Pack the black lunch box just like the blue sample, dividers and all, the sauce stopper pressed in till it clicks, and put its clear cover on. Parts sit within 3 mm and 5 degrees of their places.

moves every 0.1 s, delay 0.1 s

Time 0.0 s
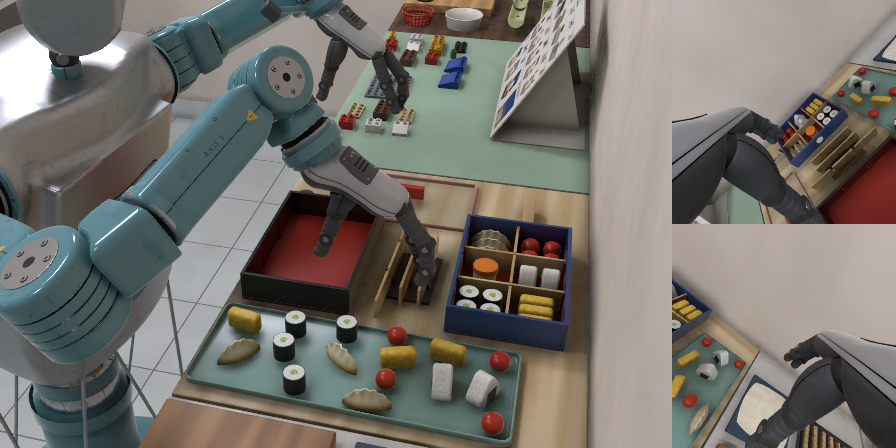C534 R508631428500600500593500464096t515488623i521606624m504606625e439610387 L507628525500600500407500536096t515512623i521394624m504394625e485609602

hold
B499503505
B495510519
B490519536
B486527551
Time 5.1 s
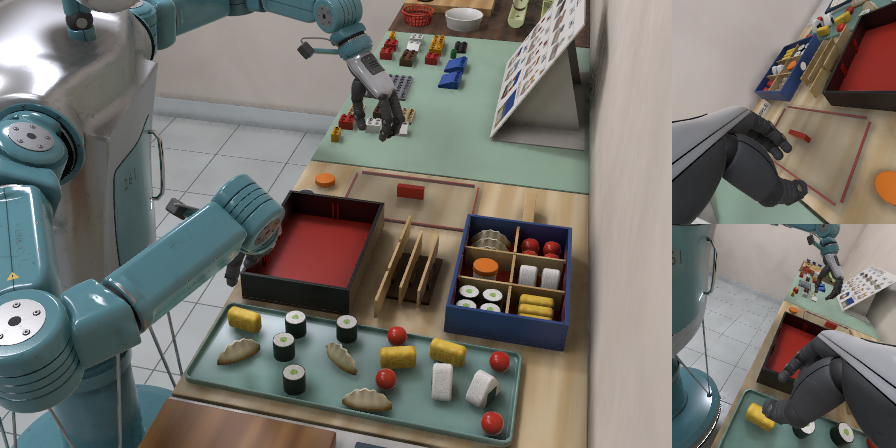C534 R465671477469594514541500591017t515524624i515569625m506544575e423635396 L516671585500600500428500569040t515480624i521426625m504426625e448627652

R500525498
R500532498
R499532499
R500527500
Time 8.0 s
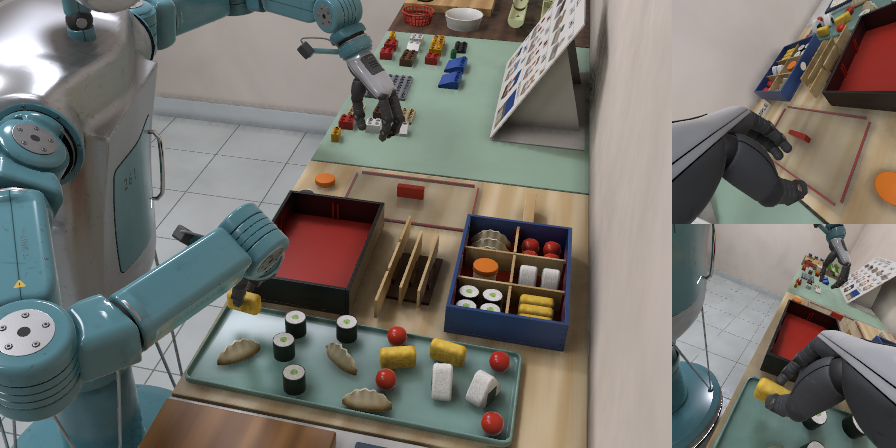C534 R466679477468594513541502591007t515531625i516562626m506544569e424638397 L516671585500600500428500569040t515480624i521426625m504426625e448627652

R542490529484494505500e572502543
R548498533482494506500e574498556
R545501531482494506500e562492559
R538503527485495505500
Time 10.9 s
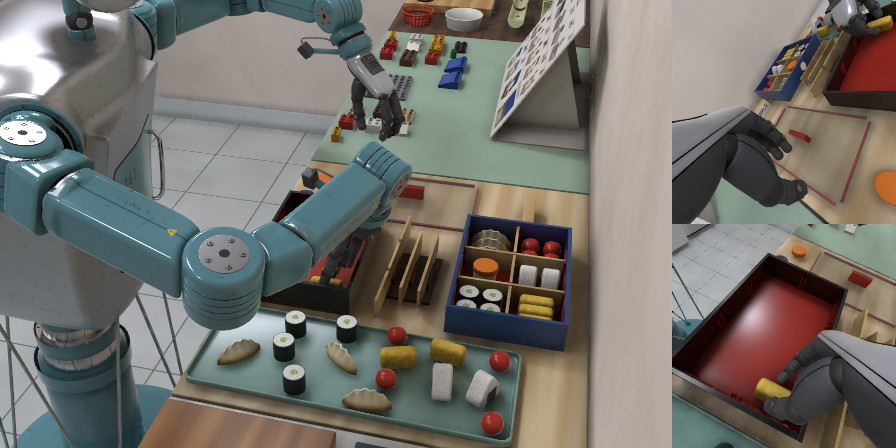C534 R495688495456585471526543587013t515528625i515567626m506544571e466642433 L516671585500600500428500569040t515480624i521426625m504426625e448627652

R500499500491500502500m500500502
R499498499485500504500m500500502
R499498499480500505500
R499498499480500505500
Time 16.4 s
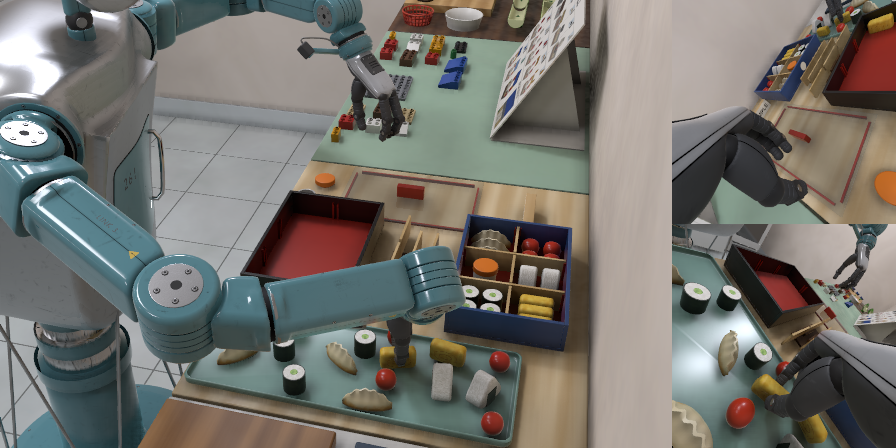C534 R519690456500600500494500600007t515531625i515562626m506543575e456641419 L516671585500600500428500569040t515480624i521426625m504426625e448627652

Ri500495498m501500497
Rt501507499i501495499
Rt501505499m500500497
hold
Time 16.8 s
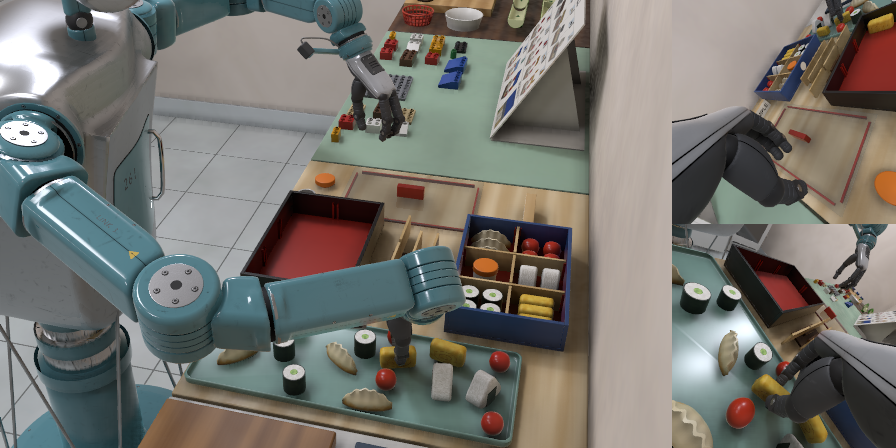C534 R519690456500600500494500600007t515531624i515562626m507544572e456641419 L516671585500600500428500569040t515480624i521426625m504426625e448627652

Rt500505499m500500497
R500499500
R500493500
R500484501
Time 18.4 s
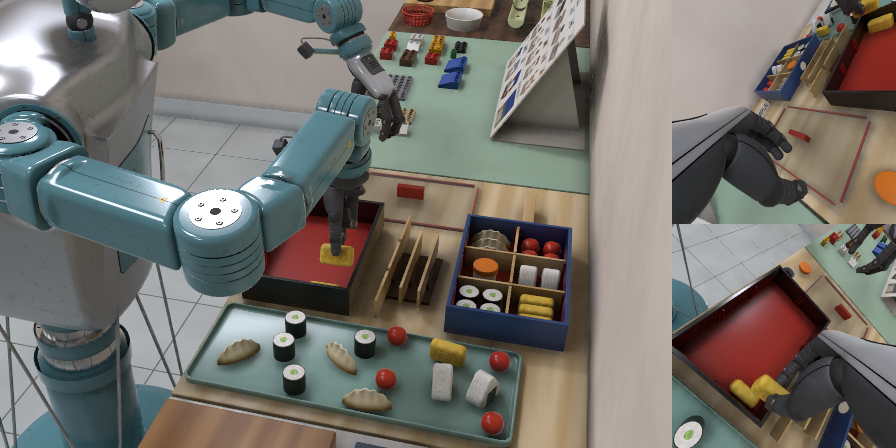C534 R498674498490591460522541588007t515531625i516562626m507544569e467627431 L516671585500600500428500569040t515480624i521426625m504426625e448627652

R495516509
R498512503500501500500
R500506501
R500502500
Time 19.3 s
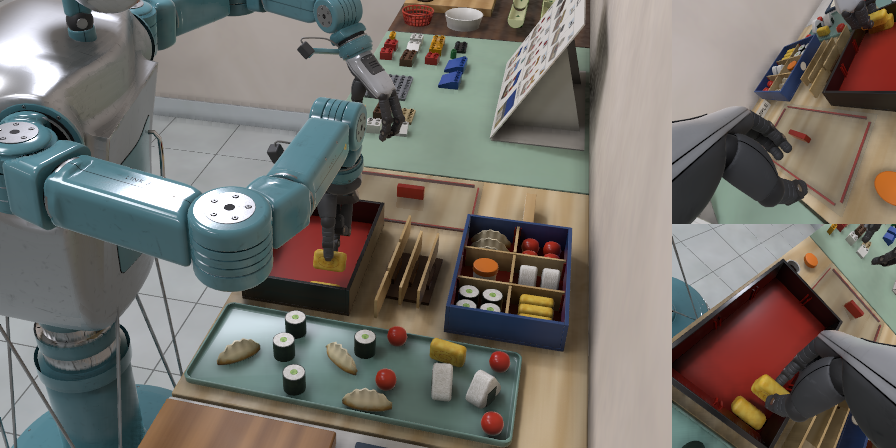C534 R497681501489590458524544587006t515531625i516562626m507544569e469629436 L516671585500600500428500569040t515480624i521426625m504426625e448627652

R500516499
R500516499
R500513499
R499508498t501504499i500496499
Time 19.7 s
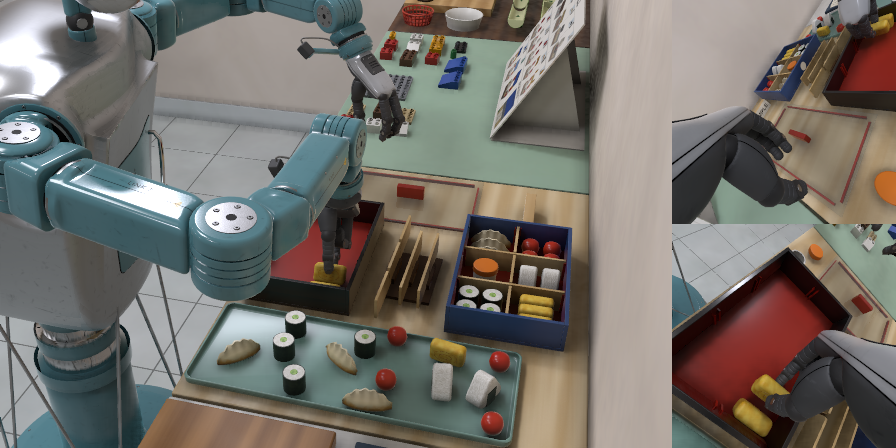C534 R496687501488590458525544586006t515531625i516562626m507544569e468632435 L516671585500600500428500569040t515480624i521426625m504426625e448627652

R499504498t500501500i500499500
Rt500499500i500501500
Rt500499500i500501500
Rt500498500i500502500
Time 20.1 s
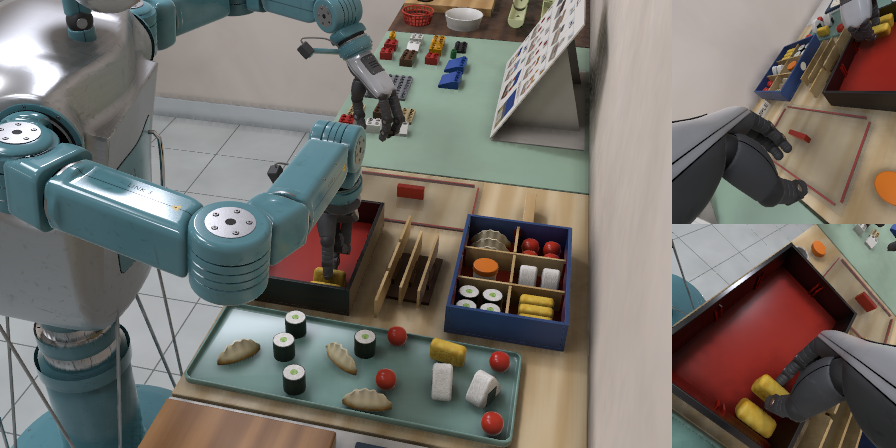C534 R496689501488590458525544586008t515530625i515563626m507544569e468634435 L516671585500600500428500569040t515480624i521426625m504426625e448627652

Rt500498500i500503500
Rt500496500i500504500
Rt500498500m500500501
Rm500500502
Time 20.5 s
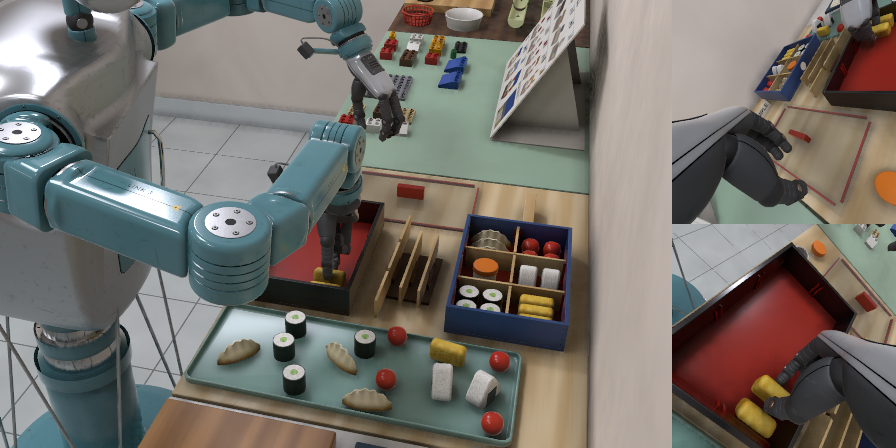C534 R496689501488590458525544586013t515527625i516566626m507544569e468634435 L516671585500600500428500569040t515480624i521426625m504426625e448627652

Rt500501500i499500500m500499503
Rm500499503
R499499497498500501500i500499499m500500502
R498497494497500501500m499500502
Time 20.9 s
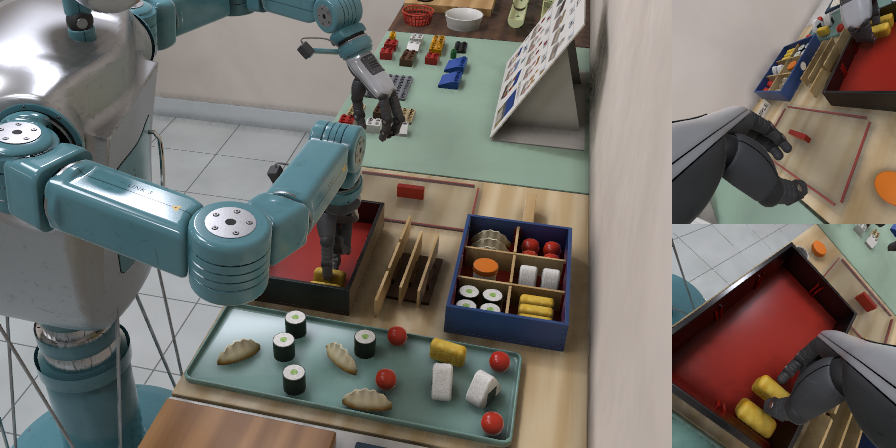C534 R496689500488590457525544586013t515527625i515567626m507543572e468634435 L516671585500600500428500569040t515480624i521426625m504426625e448627652

R498497493497500501500
R498498493497500501500m500501502
Rm500501501
R499498499
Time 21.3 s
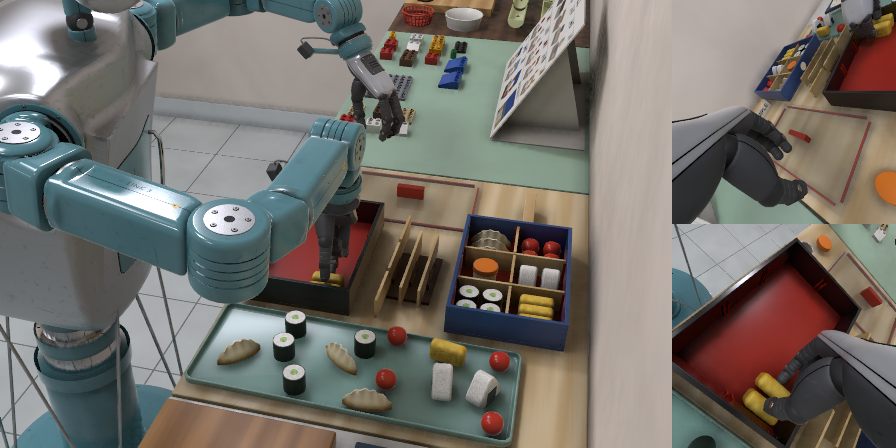C534 R495688497487588453524548584012t515527625i515566625m506543574e468633434 L516671585500600500428500569040t515480624i521426625m504426625e448627652

R500493501
R500488501
R500487501
R500489500
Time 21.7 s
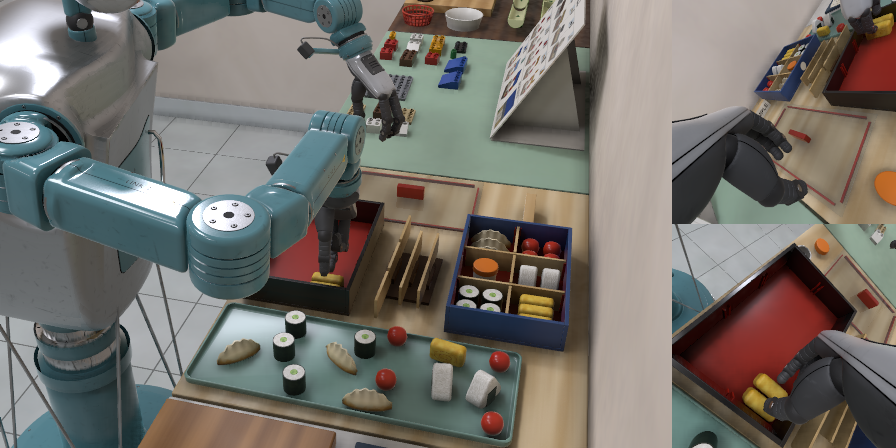C534 R495684498487588453524548584013t515527625i515566625m506544574e468631434 L516671585500600500428500569040t515480624i521426625m504426625e448627652

R500493500
hold
hold
hold
R501493500
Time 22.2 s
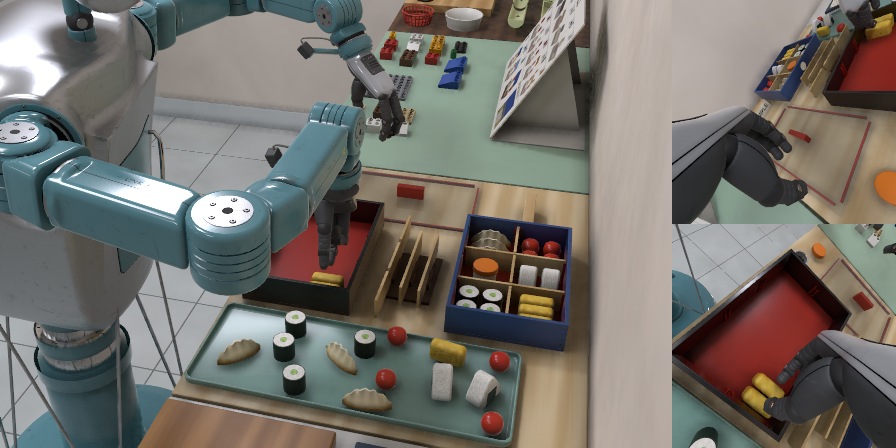C534 R495682498487587453524548584013t515527625i515566625m506544574e468630434 L516671585500600500428500569040t515480624i521426625m504426625e448627652

R503487498t500497499i500503500
R509487492502501499500
R518491483506503498500
R529495472510504496500t500499500e487500477
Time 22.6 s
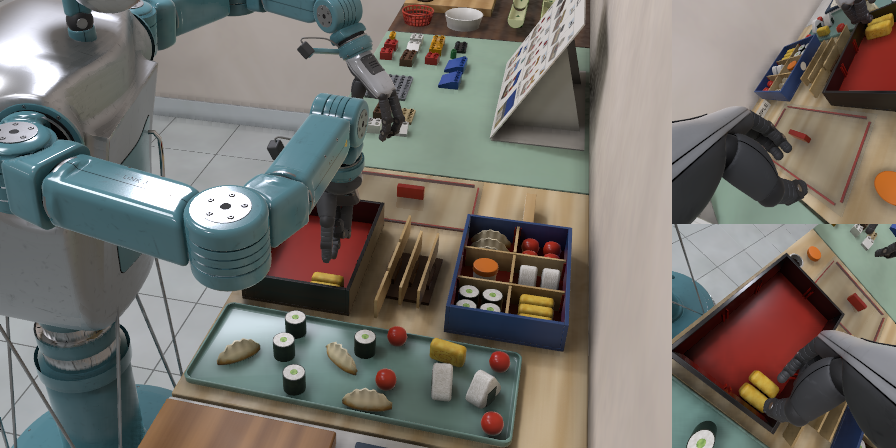C534 R497678496487588454525547584015t515526624i516568625m506544574e468628434 L516671585500600500428500569040t515480624i521426625m504426625e448627652

R538498463512504495500
R543499459513505495500
R545500457514505495500
R545500457514505494500
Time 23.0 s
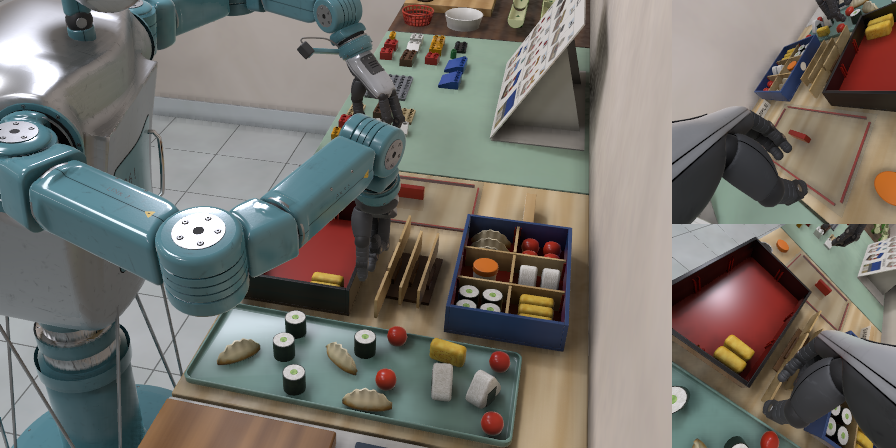C534 R512676483490595471533531589017t515525624i516569625m506544574e462630424 L516671585500600500428500569040t515480624i521426625m504426625e448627652

R544500458513505494500
R540500462511505495500
R534501468510504496500 L500500500
R526502475508503496500
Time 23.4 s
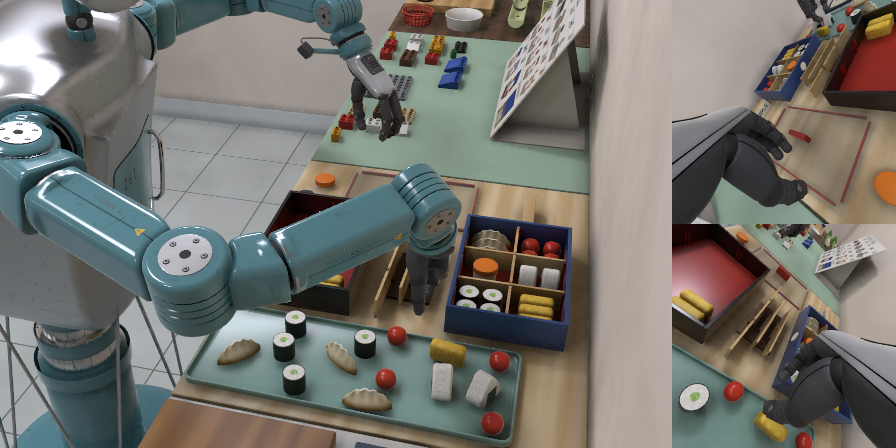C534 R531676465496599491542510590017t515525624i516569625m506544574e460633422 L516671585500600500428500569040t515480624i521426625m504426625e448627652

R518504482505502497500
R510506490503501498500
R504508497
R501506500
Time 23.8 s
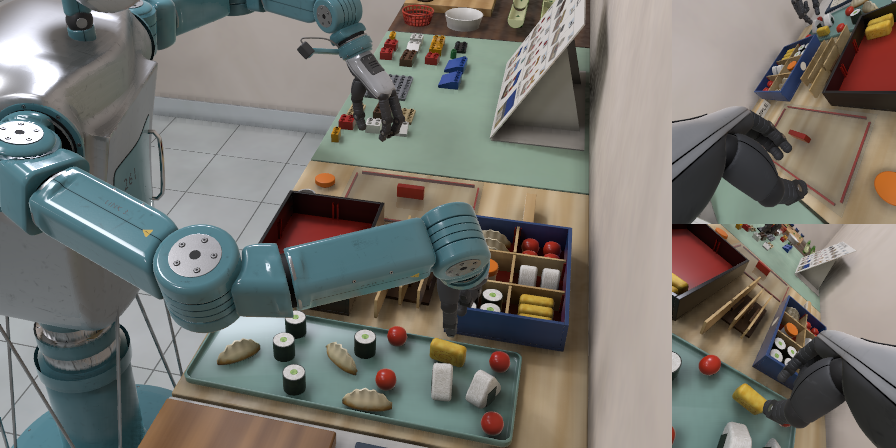C534 R539678458500600500545500590017t515525624i516569625m506544574e462635425 L516671585500600500428500569040t515480624i521426625m504426625e448627652

hold
hold
R500500500
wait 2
R497505501
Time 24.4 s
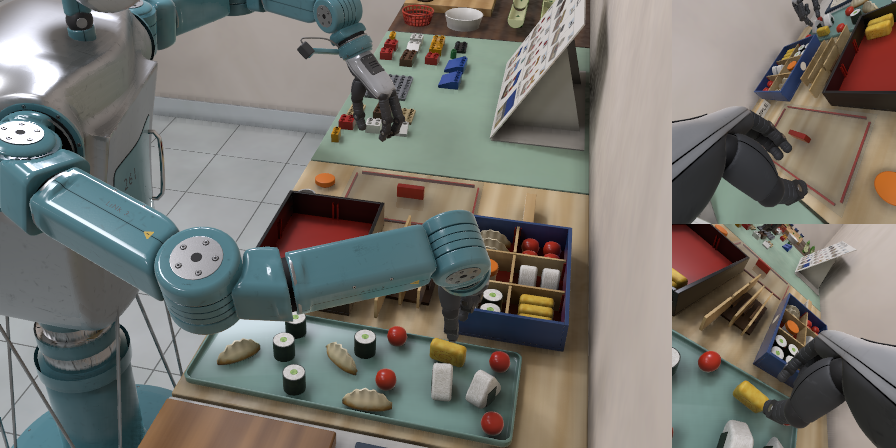C534 R539680457500600500545500589017t515525624i516569625m506544574e462636425 L516671585500600500428500569040t515480624i521426625m504426625e448627652

R494511502e495503493
R494518502
R496521501
R498518501
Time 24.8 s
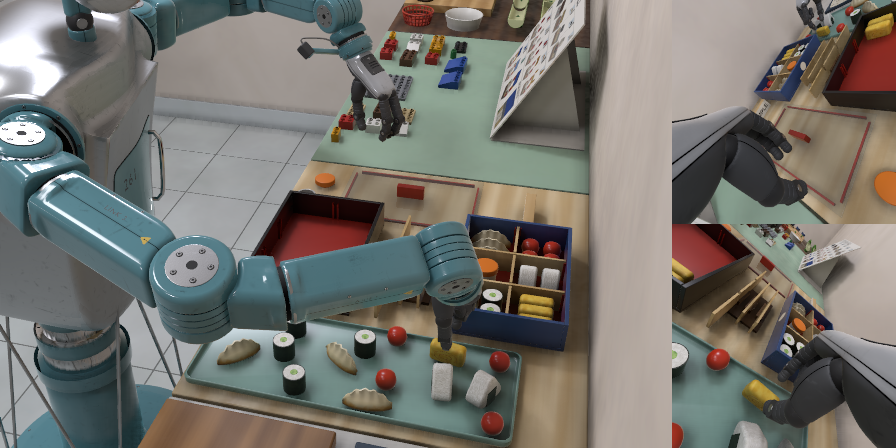C534 R537685458500600500545500589017t515525624i516569625m506544574e460637423 L516671585500600500428500569040t515480624i521426625m504426625e448627652

R499512500
hold
R500502500
hold
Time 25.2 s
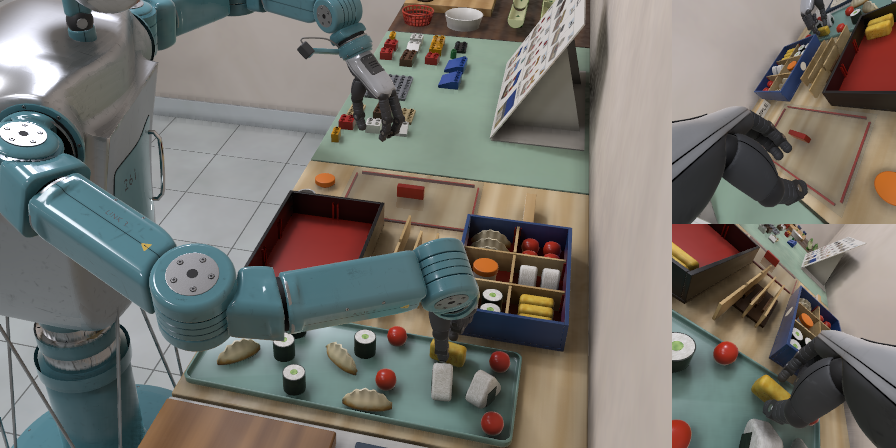C534 R537690458500600500545500589017t515525624i516569625m506544574e459640423 L516671585500600500428500569040t515480624i521426625m504426625e448627652

Rt500505500i499496500
hold
Ri500496500
Rt500504500i500495500
hold
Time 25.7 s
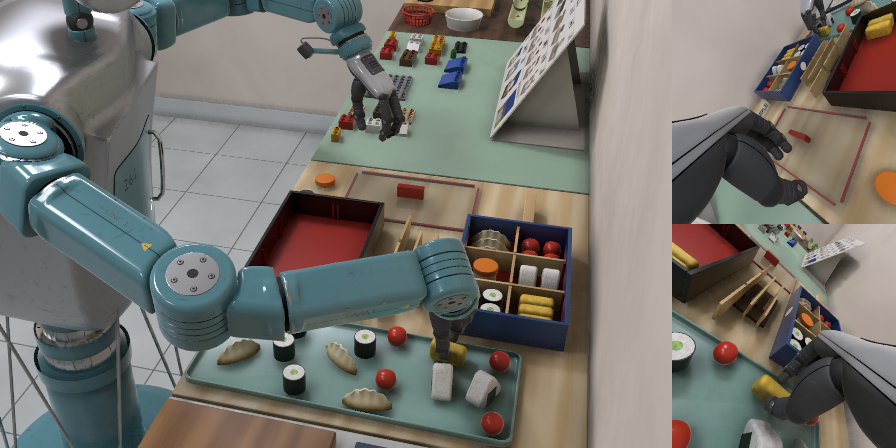C534 R537690458500600500545500589010t515529624i515565625m506544574e460640423 L516671585500600500428500569040t515480624i521426625m504426625e448627652

Rt500503500i500496500
Rt500501500i500499500
Rt501503499i501496499m500500498
Rm500500497
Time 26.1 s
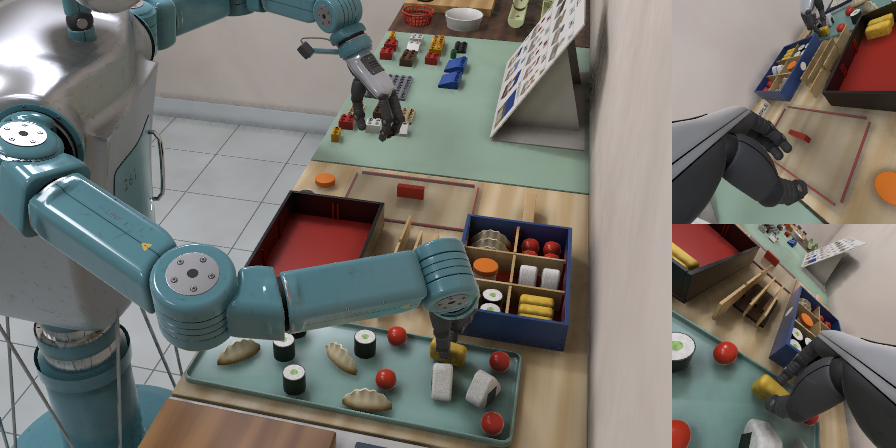C534 R537690458500600500545500589008t515530625i515563626m506544574e460640423 L516671585500600500428500569040t515480624i521426625m504426625e448627652

Rt501505499i501495499m500500497
Rt500504499i500496499m500500497
Rm500500497
Rt500504499
R500496500
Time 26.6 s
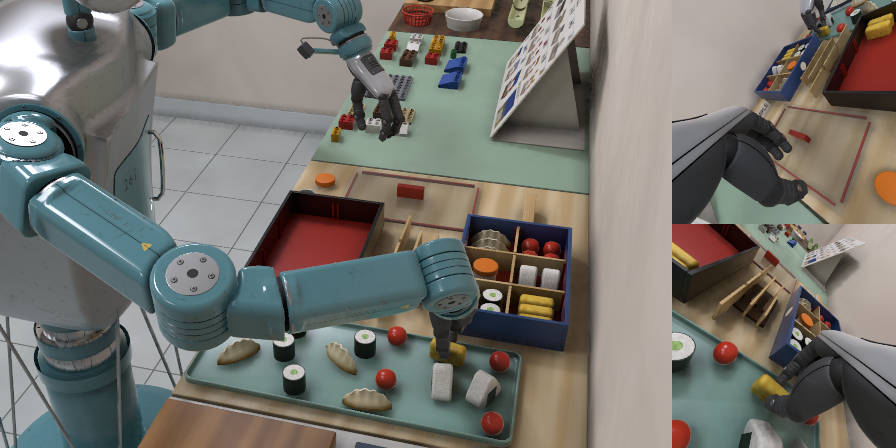C534 R537690458500600500545500589007t515531624i515562625m506544570e460640423 L516671585500600500428500569040t515480624i521426625m504426625e448627652

R499490500
R499479501499500500500
R498467503
R492465511497499501500
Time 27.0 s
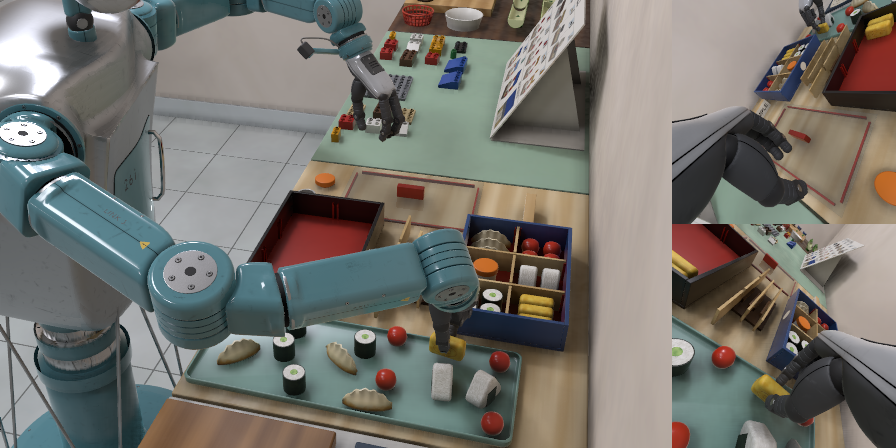C534 R537685458500600499545500589007t515531624i515562625m506544569e459638422 L516671585500600500428500569040t515480624i521426625m504426625e448627652

R483474521495498503500
R474485533492496504500e499487497
R467493543490495504500e501489500
R463498548489494504500e506491506
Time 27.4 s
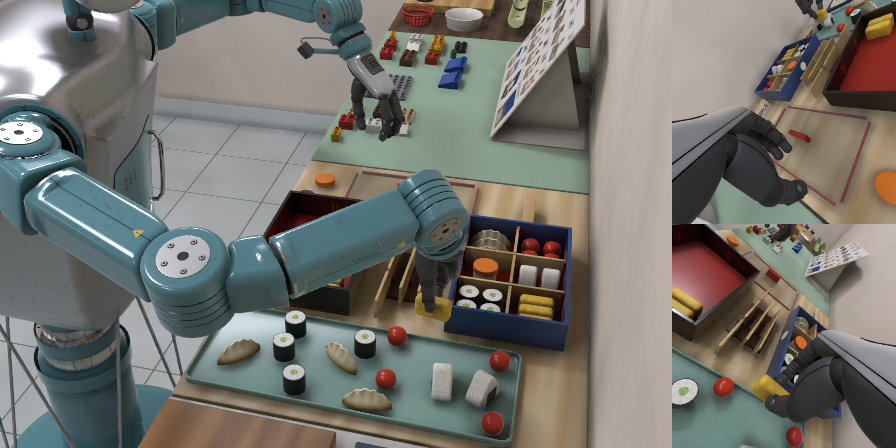C534 R530674467497600492542509591007t515531624i515562625m506544569e459632421 L516671585500600500428500569040t515480624i521426625m504426625e448627652

R462501549489494505500
R462501549489495505500
R462500549489495505500
R465501545490495504500
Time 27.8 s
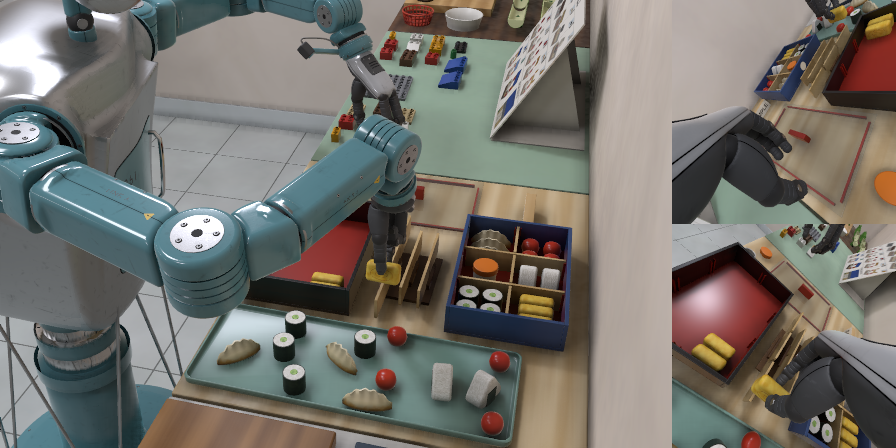C534 R514673487492596475533526591007t515531624i515562625m506544569e463629426 L516671585500600500428500569040t515480624i521426625m504426625e448627652

R469502540491495504500
R475506531493496504500e512495525
R483514521495498502500
R491516512498499501500
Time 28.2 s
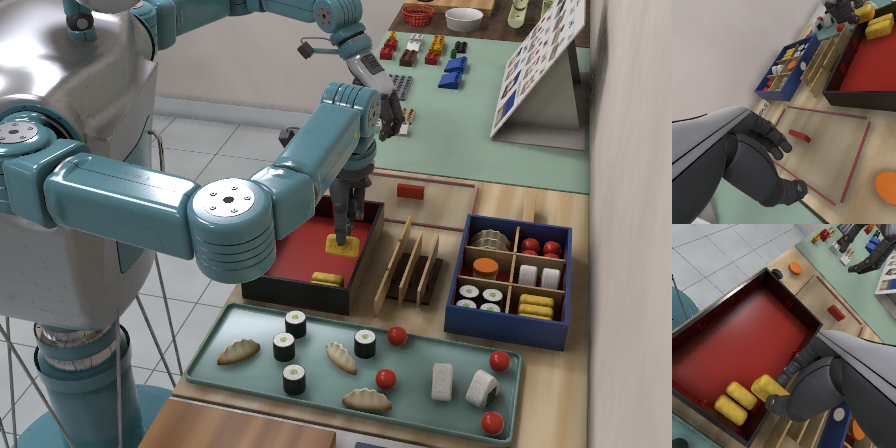C534 R500675504489591461525541588007t515531624i515562625m506544569e470627437 L516671585500600500428500569040t515480624i521426625m504426625e448627652

R496514505
R499508501
R500504500
hold
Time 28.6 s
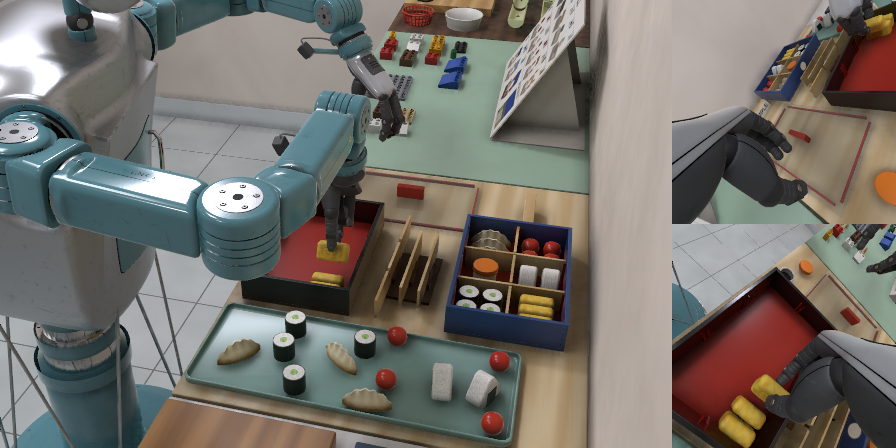C534 R498680507489590459524543587007t515531624i515562625m506544569e471629440 L516671585500600500428500569040t515480624i521426625m504426625e448627652

hold
hold
hold
R500506500
R501512500
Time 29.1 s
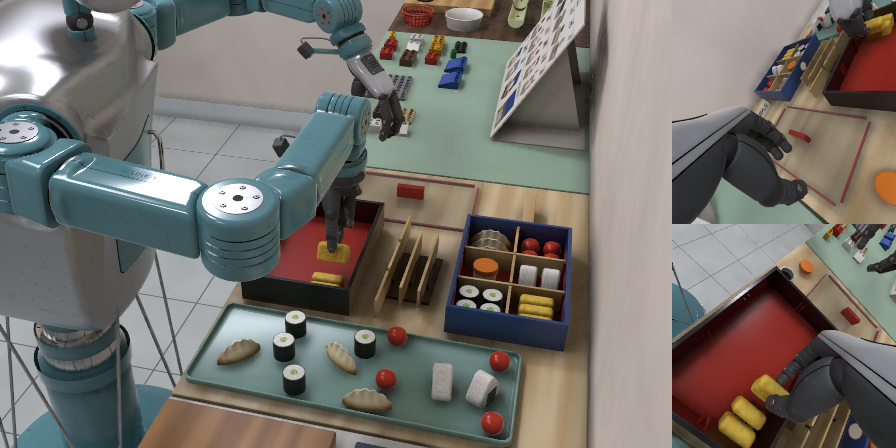C534 R498681507489591459524542587007t515531624i515562625m506544569e471629440 L516671585500600500428500569040t515480624i521426625m504426625e448627652

R501515499
R500515499
R499513498
R499508498t500503499
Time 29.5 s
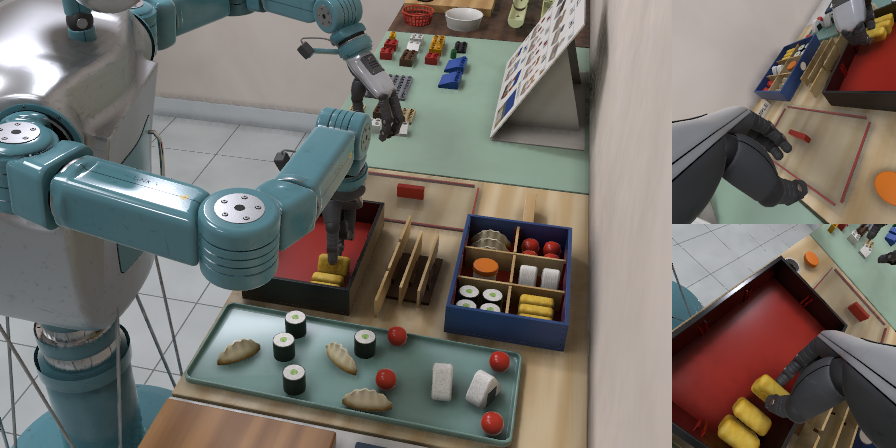C534 R498687506488591459524542587007t515531624i515562625m506544569e470632440 L516671585500600500428500569040t515480624i521426625m504426625e448627652

R499504499t500501500i500499500
Rt500499500i500501500
Rt500499500i500502500
Rt500498500i500502500
Ri500502500
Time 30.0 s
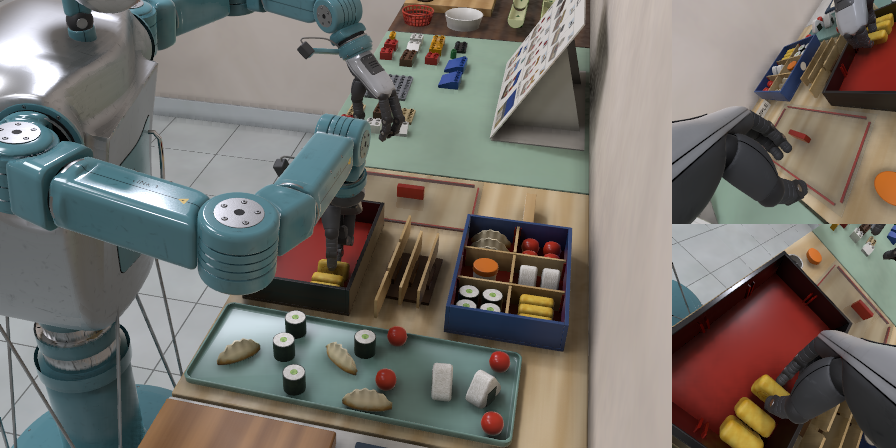C534 R498688506489591459524542587009t515530624i515563625m506544569e470633439 L516671585500600500428500569040t515480624i521426625m504426625e448627652

hold
Ri500502500m500500502
R500500499m500499503
R499499497499500500500m500499503
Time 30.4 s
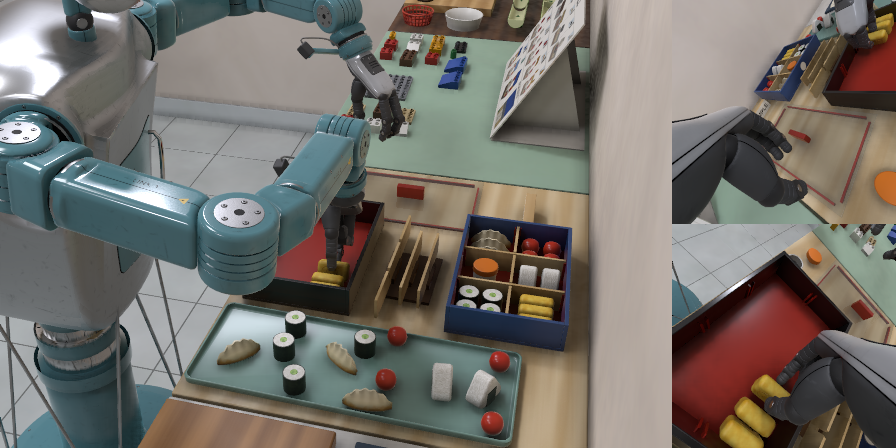C534 R498688506489591459524542587011t515528624i515565625m506544569e470633439 L516671585500600500428500569040t515480624i521426625m504426625e448627652

R498498494497500501500m500500502
R498497493497500501500m500500502
R498497494497500501500m500500502
R499498496m500500502
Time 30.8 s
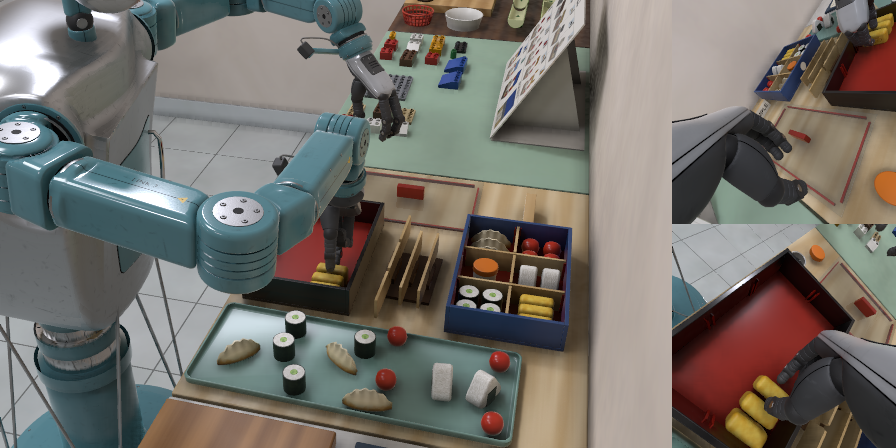C534 R497688504488589457523545586011t515528624i516566626m506543572e470633439 L516671585500600500428500569040t515480624i521426625m504426625e448627652

R500498499
R500494500
R500488501
R501486501
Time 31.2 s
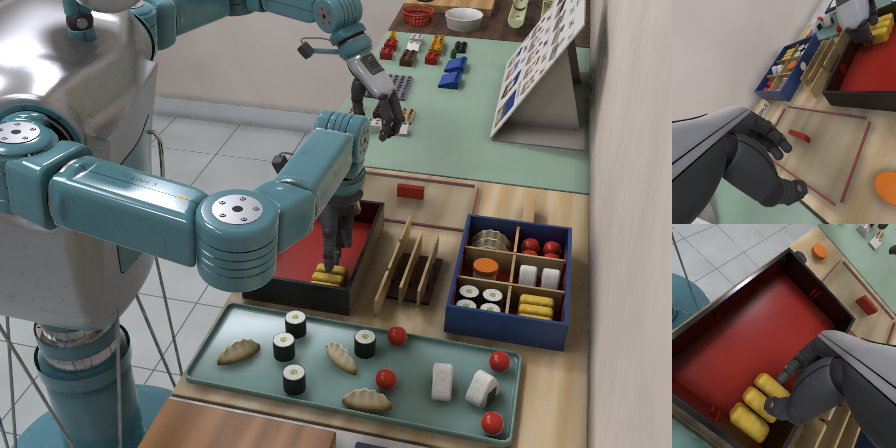C534 R497686503487588455523547585011t515528624i515566626m506543574e470632439 L516671585500600500428500569040t515480624i521426625m504426625e448627652

R500489501
R500494500
hold
hold
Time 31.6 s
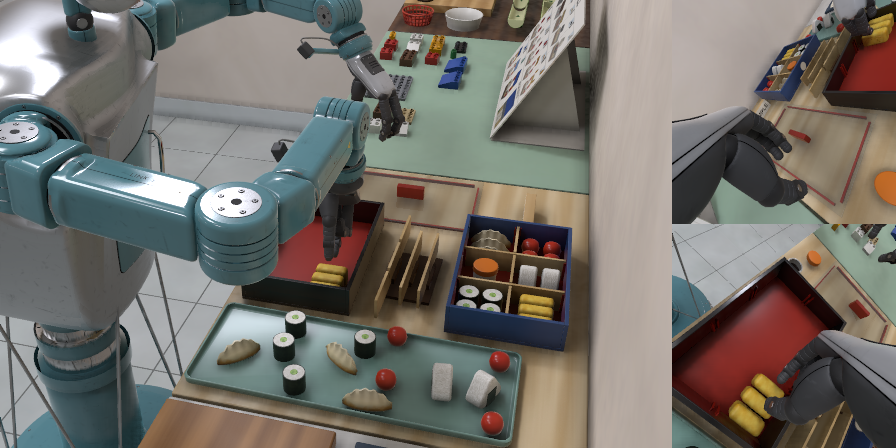C534 R497682503487589455523547585011t515528624i515566626m506543574e470629439 L516671585500600500428500569040t515480624i521426625m504426625e448627652

R500500500
R500499500
R500493500
R500487497501500500500t500497500i500502500
R499488487504501503500t500492500i500507500
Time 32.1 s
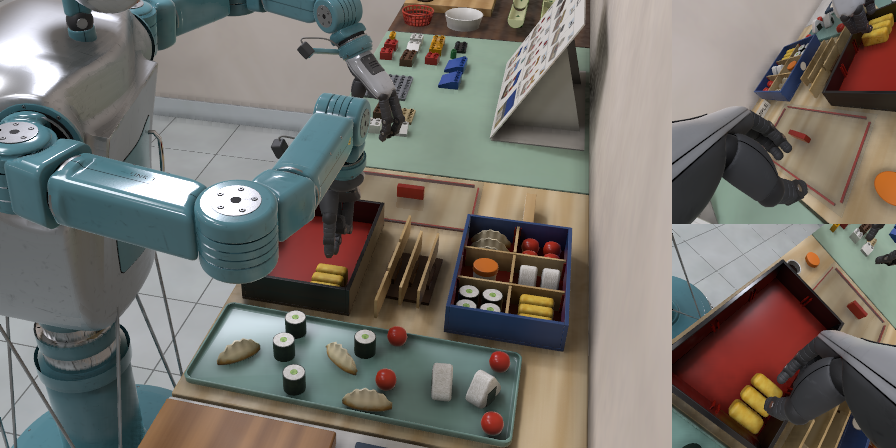C534 R497679503487589455523546586011t515528624i515566626m506543574e470629439 L516671585500600500428500569040t515480624i521426625m504426625e448627652

R498492475507502507500e488499474
R498496459512503511500
R498498446515504514500
R497500438517505515500
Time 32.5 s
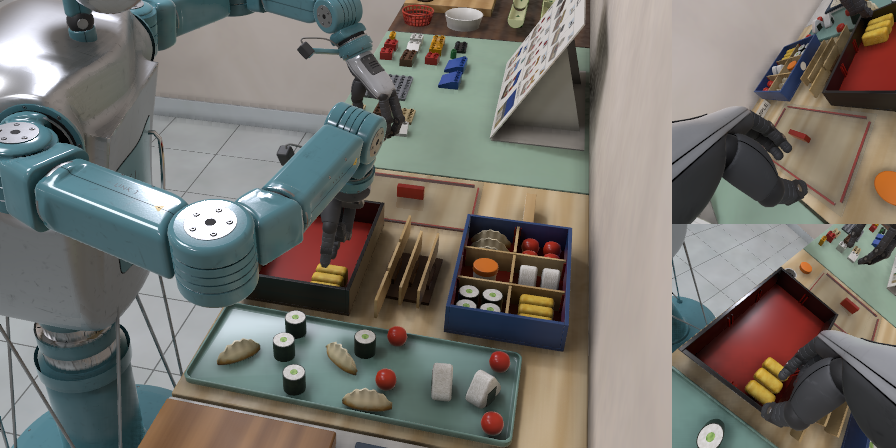C534 R496676490476592468521537590022t515521624i516573626m506543574e465629428 L516671585500600500428500569040t515480624i521426625m504426625e448627652

R496501435518505516500
R496501435518505516500
R497501438518505516500e478507481
R497502445516504514500e486504489
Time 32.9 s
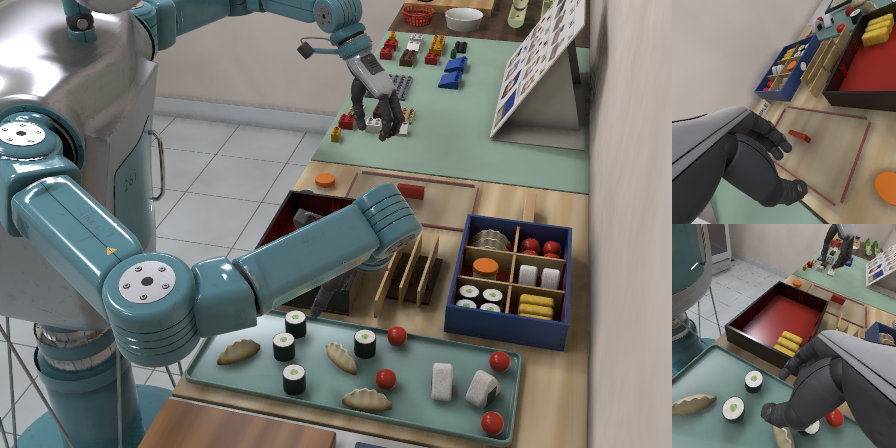C534 R493676464453588496522516596023t515521624i516573626m506543574e451635412 L516671585500600500428500569040t515480624i521426625m504426625e448627653

R497502453513503512500
R497504464510503510500
R498507475507502507500
R499509486503500504500
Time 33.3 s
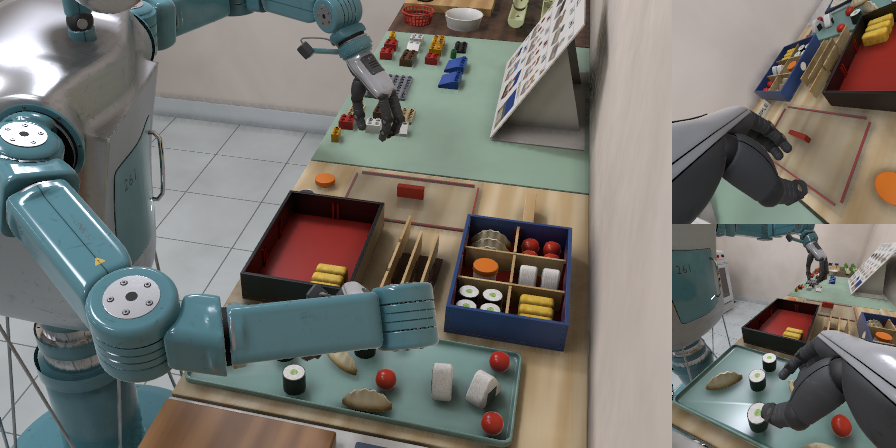C534 R491677446440578515526501596023t515521624i516573626m506543574e446638409 L516671585500600500428500569040t515480624i521426625m504426625e448627653

R500509495
R500506500
R500503501
hold
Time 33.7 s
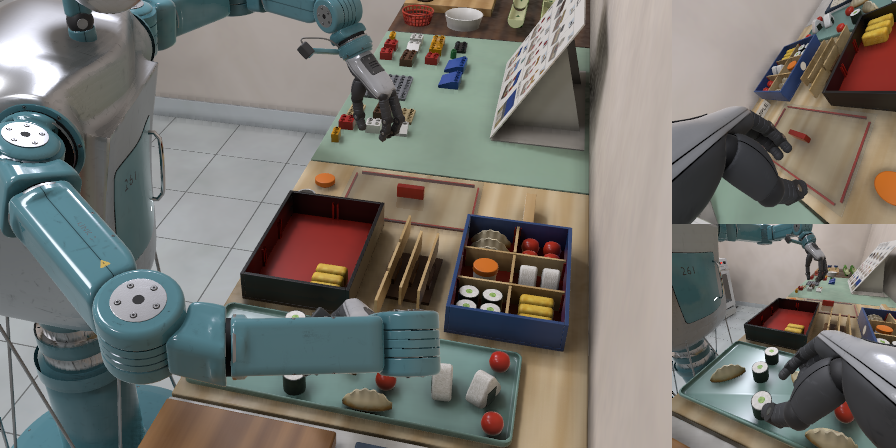C534 R491680444438577516526500597023t515521624i516573626m506543574e447639410 L516671585500600500428500569040t515480624i521426625m504426625e448627652

hold
hold
R495504502
R489509504500501500500
R488516503501501500500
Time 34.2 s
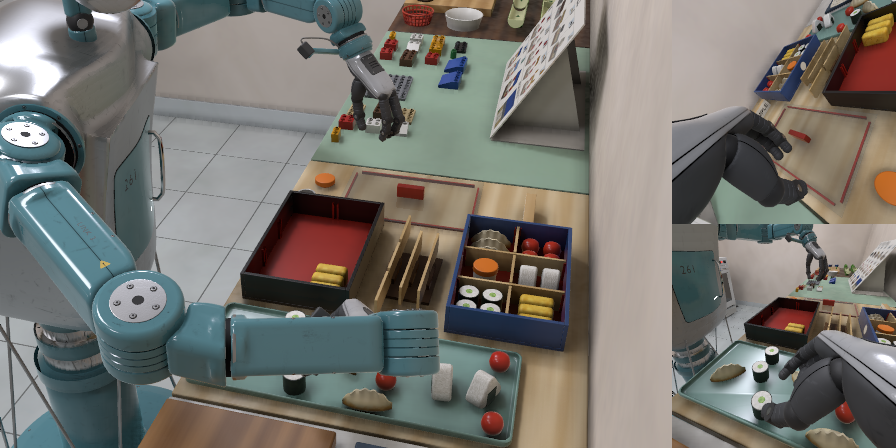C534 R490681444438577516526501597023t515521624i516573626m506543574e447640410 L516671585500600500428500569040t515480624i521426625m504426625e448627652

R491520503
R495518502
R499512501
R500506500
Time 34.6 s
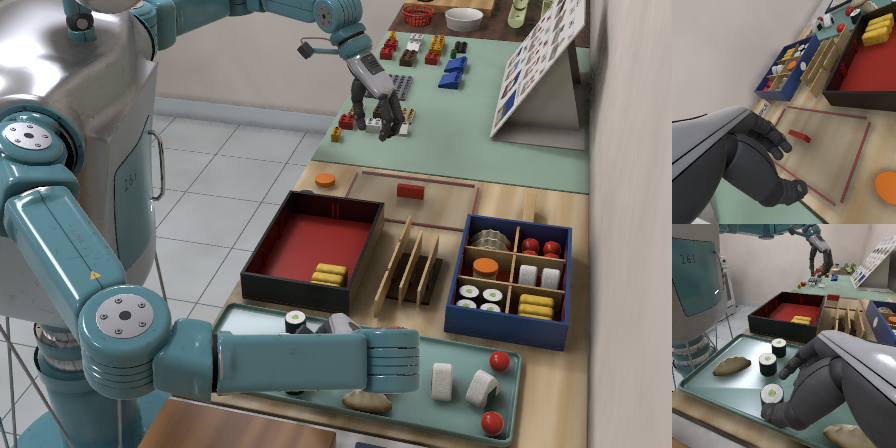C534 R486688445438577517526500596023t515521624i516573626m506543574e443643408 L516671585500600500428500569040t515480624i521426625m504426625e448627652

hold
hold
Rt500503500i499497500
Rt500505500i499495500
Rt500505500i500494500
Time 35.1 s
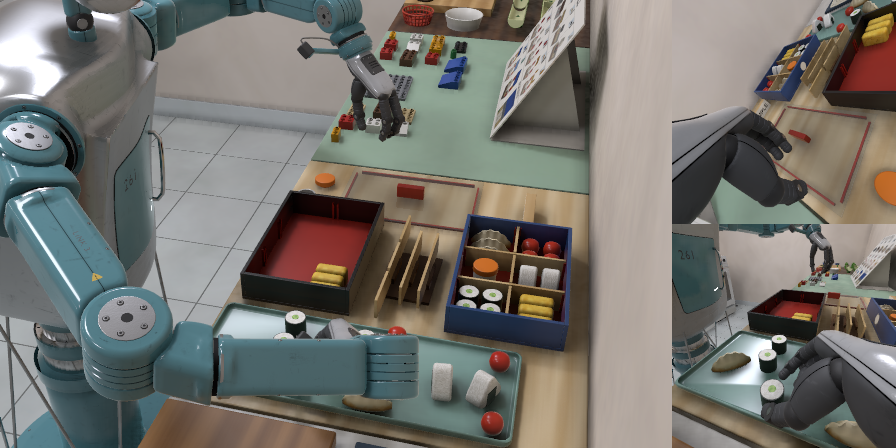C534 R486690445438577517526500596022t515521624i515573626m506543574e443644408 L516671585500600500428500569040t515480624i521426625m504426625e448627652

Rt500504500i500494500
Rt500504500i500494500
Rt500499500i500498500
Rt500503499i501495498m500500499
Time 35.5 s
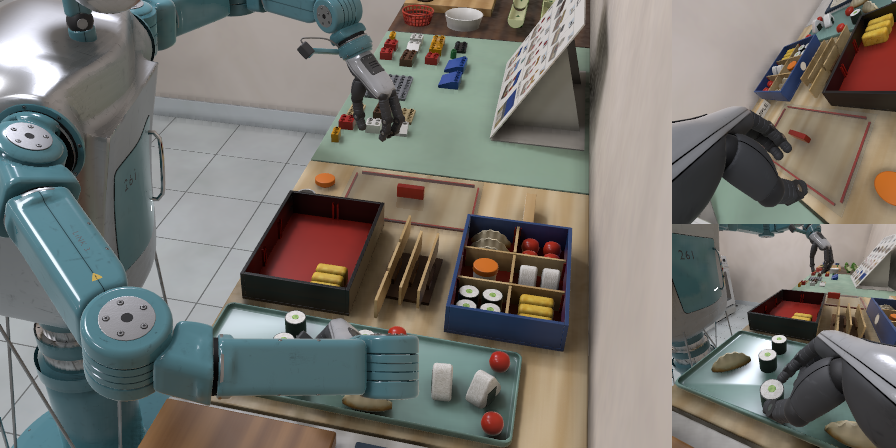C534 R486690445438577517526500596015t515525624i515567626m506543574e443644408 L516671585500600500428500569040t515480624i521426625m504426625e448627652

Rm500500497
Rt501506499i501495499
Ri500496500m500500497
Rm500500497
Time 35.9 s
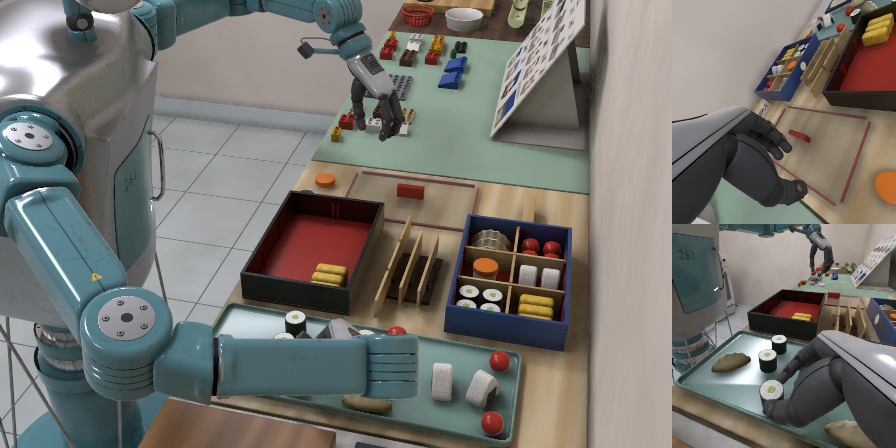C534 R486690445438577517526500596014t515525624i516565625m507543572e443644408 L516671585500600500428500569040t515480624i521426625m504426625e448627652

Rt500505499
hold
R500499500
R500494500
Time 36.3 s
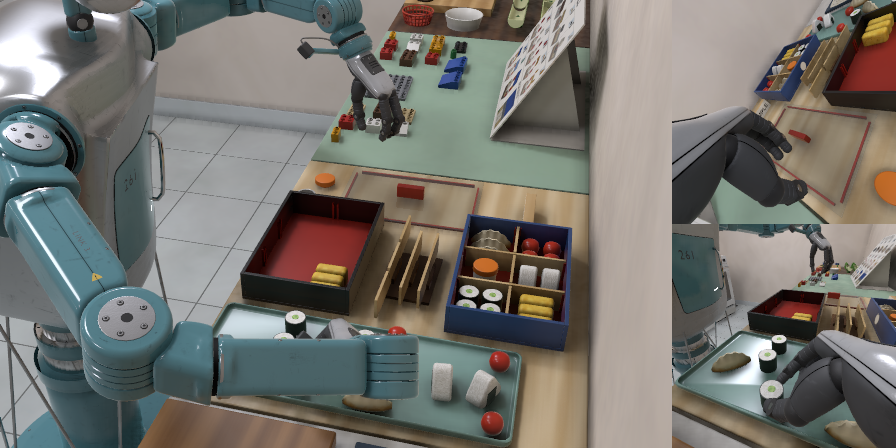C534 R486690445438577517526500596013t515526624i515565626m507543569e443644408 L516671585500600500428500569040t515480624i521426625m504426625e448627652

R500486500
R499474502499499500500
R498466506500497500500e501485497
R496470518500493500500e505487501
